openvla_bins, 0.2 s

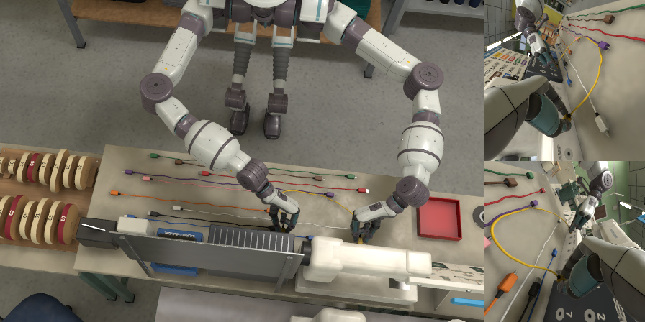R 147 238 1750, -2 87 50, 98 11 -15, 3, tips 20 41 153, 25 72 155, 9 56 78. L 418 270 1745, -11 86 50, 99 9 6, 2, tips 21 -42 154, 24 -73 156, 9 -56 79. Base. Camera 1757, 1 -42 -91

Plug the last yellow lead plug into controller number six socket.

127 137 133 127 129 129 0 128 128 128 128 128 128 128 128 128 128 136 133 127 128 128 0 128 128 128 128 129 128 128 128 128 128 128 128
